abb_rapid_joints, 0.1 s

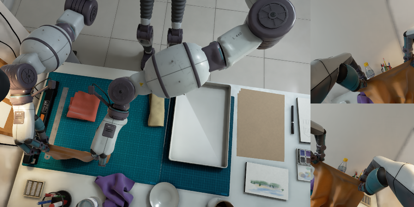R joints 44 13 6 87 30 -57 -8, 889 -310 227, 41 22 -88, 90 3 43, 0, tips 21 48 154, 31 63 155, 6 60 154. L joints 95 19 -100 83 15 -53 100, 893 -109 240, 41 -21 -89, -91 0 -42, 0, tips 23 -47 154, 31 -63 155, 6 -59 154. Torso joints 528. Base. Camera 924 78 1038, -29 -3 -96, -14 99 1
T_ROB_R: MoveAbsJ [44.4,13.4,5.8,87.4,30.4,-57.0,-8.5], vmax, fine, tool0;
T_ROB_R: g_MoveTo 0.0;
T_ROB_R: Set_thumb [21.2,47.5,154.0];
T_ROB_R: Set_index [30.5,63.3,155.2];
T_ROB_R: Set_middle [5.8,60.2,154.1];
T_ROB_L: MoveAbsJ [95.1,18.8,-99.9,82.8,14.6,-52.7,99.7], vmax, fine, tool0;
T_ROB_L: g_MoveTo 0.0;
T_ROB_L: Set_thumb [23.4,-46.7,154.3];
T_ROB_L: Set_index [30.7,-62.8,154.9];
T_ROB_L: Set_middle [6.0,-58.9,153.9];
Set_torso [527.9];
Set_base [0.0,0.0,0.0];

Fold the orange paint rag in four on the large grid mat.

T_ROB_R: MoveAbsJ [41.3,13.4,6.6,91.1,31.6,-54.4,-9.5], vmax, fine, tool0;
T_ROB_R: Set_thumb [22.6,65.8,147.8];
T_ROB_R: Set_index [29.2,51.0,150.6];
T_ROB_R: Set_middle [5.8,56.2,152.4];
T_ROB_L: MoveAbsJ [93.8,20.3,-99.3,86.8,8.5,-55.6,102.4], vmax, fine, tool0;
T_ROB_L: g_MoveTo 0.3;
T_ROB_L: Set_thumb [22.6,-62.8,148.6];
T_ROB_L: Set_index [29.3,-52.7,151.6];
T_ROB_L: Set_middle [6.2,-56.5,152.7];
Set_base [0.1,0.1,0.0];
